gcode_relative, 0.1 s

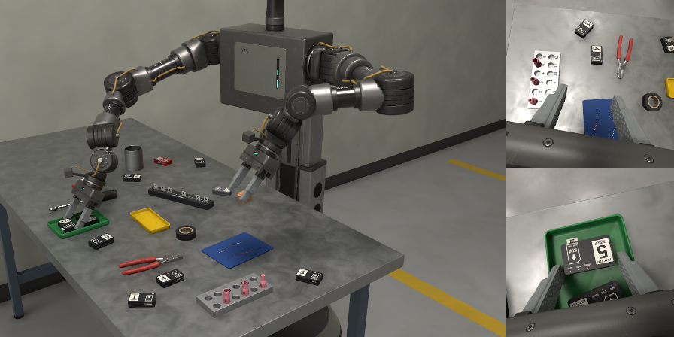R 730 -260 22, 56 -12 -82, -20 -98 0, 72. L 589 286 228, 56 -26 -79, -43 -91 0, 59. Base. Camera 1613 1121 824, -73 -57 -37, -61 79 1

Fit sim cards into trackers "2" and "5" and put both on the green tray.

T1 G91 G1 X0.0 Y0.1 Z4.5
